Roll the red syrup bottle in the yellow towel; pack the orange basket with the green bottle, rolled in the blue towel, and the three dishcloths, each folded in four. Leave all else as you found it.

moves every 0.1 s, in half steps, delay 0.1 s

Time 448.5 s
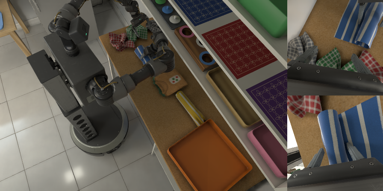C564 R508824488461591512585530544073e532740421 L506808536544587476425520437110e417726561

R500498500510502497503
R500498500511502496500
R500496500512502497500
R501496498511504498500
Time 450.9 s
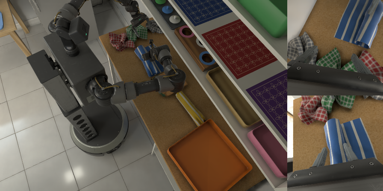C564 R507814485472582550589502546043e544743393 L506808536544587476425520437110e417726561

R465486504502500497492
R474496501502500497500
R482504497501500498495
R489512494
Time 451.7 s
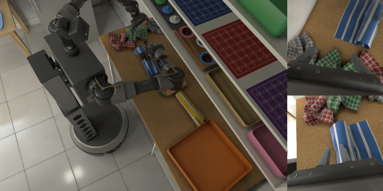C564 R500815485474582551589500546030e544744395 L506808536544587476425520437110e417725561

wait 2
R500502500500502500500
R504504501
R514504505
R520504510
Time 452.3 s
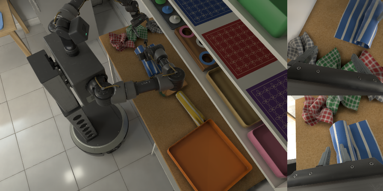C564 R501815485475582551589499545030e544744395 L506808536544587476425520437110e417725561

R524506511
R524506511
R524506511
R524506511
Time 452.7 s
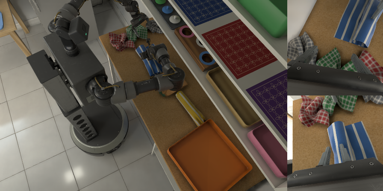C564 R505815488475582552589499545030e544744395 L506808536544587477425520437110e417725561

R523506510
R523506510
R524506511
R523508512
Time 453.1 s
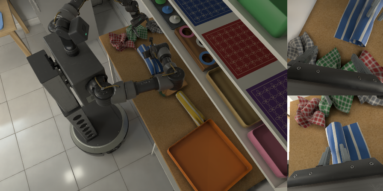C564 R511815490475582552589499545030e544744396 L506808536544587476425520437110e417726561

R522508511
R520506510
R523506510
R522502511
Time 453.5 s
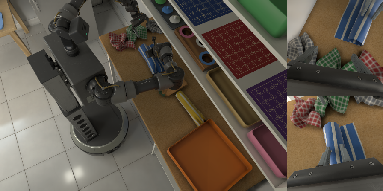C564 R515815492474582551589500545030e543744397 L506808536544587476425520437110e417726561

R523502510
R522500511
R524502511
R523504512
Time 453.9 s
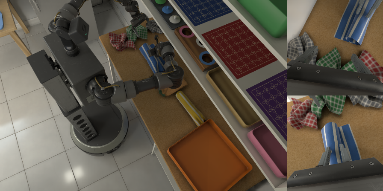C564 R519815495474582551589500545030e543744398 L506808536544587477425520437110e417725561

R524506511
R524506511
R524506511
R524506511
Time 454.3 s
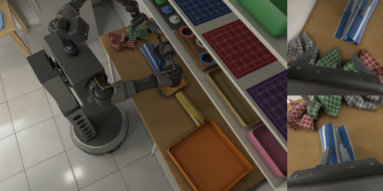C564 R523815497474582552589500545030e542744400 L506808536544587477425520437110e417725561

R524506511
R524506511
R524506511
R523506510
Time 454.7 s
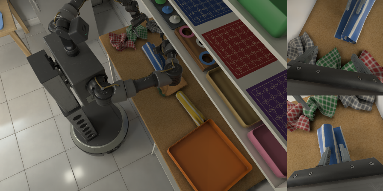C564 R529815499474582552589500545030e541744403 L506808536544587477425520437110e417726561

R523508510
R518508509
hold
hold
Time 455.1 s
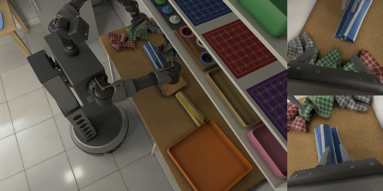C564 R532815501474582552589500545030e540744405 L506808536544587476425520437110e417725561

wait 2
R498498499
R495494496498498499500
R484492491
R474492488
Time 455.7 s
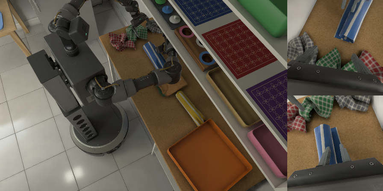C564 R532815501474582551589500545030e540743405 L506808536544587476425520437110e417726561

R463494482
R458496479
R458496476
R457496478
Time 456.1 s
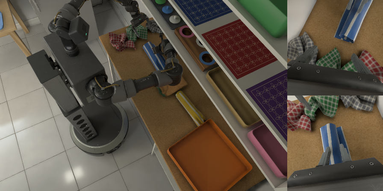C564 R525814498474582551589499546030e542743401 L506808536544587476425520437110e417725561

R464498481
R471500486
R482506491
R491512496
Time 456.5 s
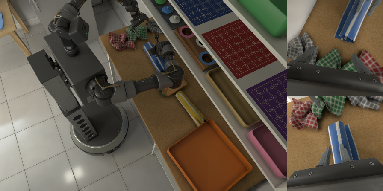C564 R518813494475582551589499546030e543744398 L506808536544587476425520437110e417725561

R497512498
hold
hold
hold
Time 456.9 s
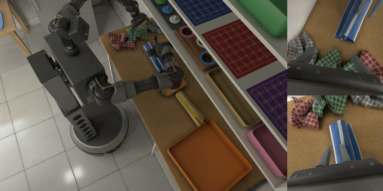C564 R517815493474582551589499546030e543745398 L506808536544587476425520437110e417725561

hold
R500500500
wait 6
R500502500500500503500
R503504502
R512504507
R520504510
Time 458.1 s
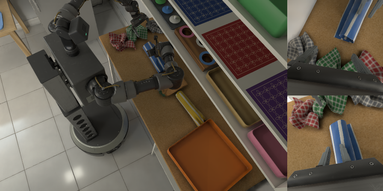C564 R517815493473582551589500546030e543746397 L506808536544587476425520437110e417725561

R523504512
R523506512
R522506511
R522506511
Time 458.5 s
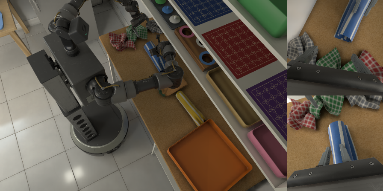C564 R521815496473582551589500546030e542745399 L506808536544587477425520437110e417725561

R522506511
R522506511
R522506511
R522506511
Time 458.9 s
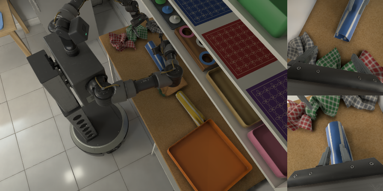C564 R526815498473582551589500546030e542745401 L506808536544587476425520437110e417726561

R522508511
R520506510
R520504510
R517502508
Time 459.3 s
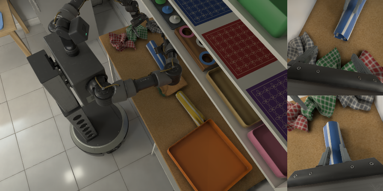C564 R530815500473582551589501546030e540745404 L506808536544587476425520437110e417725561

hold
hold
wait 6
R502498501500500500504
R502496501500500500530
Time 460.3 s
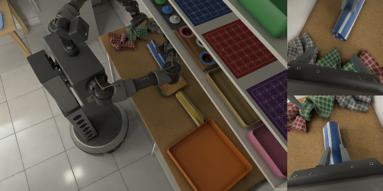C564 R532815501473582551589501546030e540745405 L506808536544587476425520437110e417726561

R502496501
R500496500
hold
R498500499501502498525
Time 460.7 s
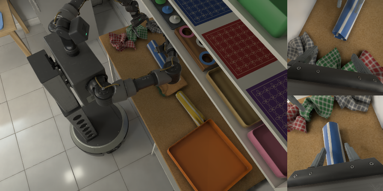C564 R532815501473582551589501546060e540745405 L506808536544587476425520437110e417726561

R500506497499502494500
R500514493497500490513
R503522490495500486500
R502528487495500486500
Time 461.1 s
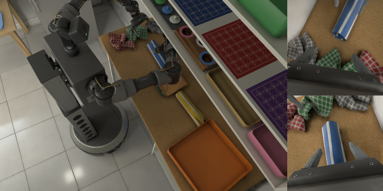C564 R532816500477583550589497546087e540745405 L506808536544587476425520437110e417725561

R501526488495502486500
R500522493495502486500
R497518500494502485500
R496516505494502485500
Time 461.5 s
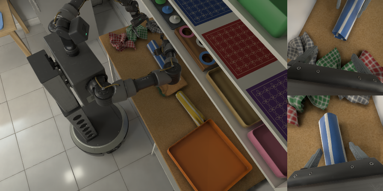C564 R533821498485586548589491545087e540745405 L506808536544587476425520437110e417725561

R497514508494502485500
R498512509494500485489
R498512509494500485500
R500512507495502486500
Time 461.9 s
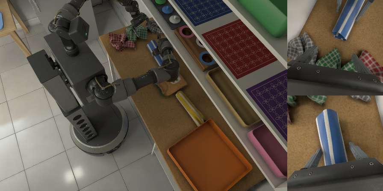C564 R532824500495590544588483545076e537745411 L506808536544587476425520437110e417725561

R499508504497502490500
R500504503
hold
R501500498500500500468
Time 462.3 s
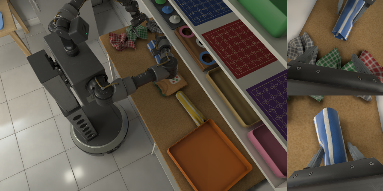C564 R532826501501591542587479544076e536744413 L506808536544587476425520437110e417725561

hold
hold
hold
hold
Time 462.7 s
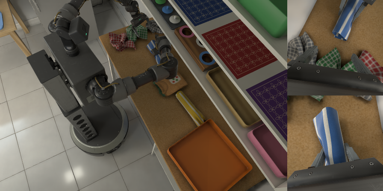C564 R532826501501591542587479544058e537744413 L506808536544587476425520437110e417726561

hold
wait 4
R497492498501500498500 L494498498
R492482497504500495500 L485496496502502501500
R483474492 L474494495505502504500
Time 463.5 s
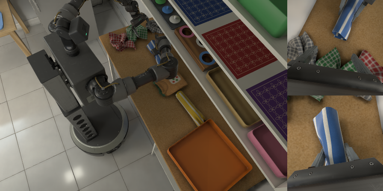C564 R532825500502591542587478544058e537744412 L505808536543587477425520437110e416725561

R474470488502502497500 L465492494506502505500
R462470477e508478483 L459490492505502506500e489490502
R454474468501504498500e509480482 L454492491505504506500e479482504
R452480461502504501500e510484480 L454494491505504506500
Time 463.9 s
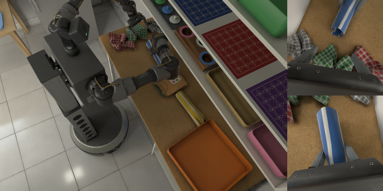C564 R526820497504590543587476543058e538741411 L498807535540589479424520439110e414723562

R450484460500504503500 L453496490505504506500
R457488458499504502500 L451498488506504509500
R458488459498506503500 L451500488507504510500
R461490456499506504500 L452500487508504513500
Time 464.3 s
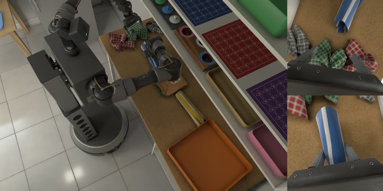C564 R516818488505590543589477539058e540739406 L488806533534592482421518442110e409719563

R462490451499506504500 L452500487508504513500
R467492448499506504500 L452500487509504514500
R468492446498504506500e508488479 L452502487508504513500e503478492
R474492448496504505500 L457500488507502510500
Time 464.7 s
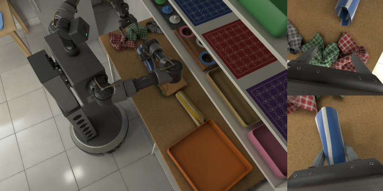C564 R509817479503591542591480536058e542738402 L478807530525596487418514445110e408715562

R476494452498504503500 L461502488507502510500
R482496461499504502500 L470500490506502509500
R488498473 L478500493504502508500
R494498485499502502500 L488500496
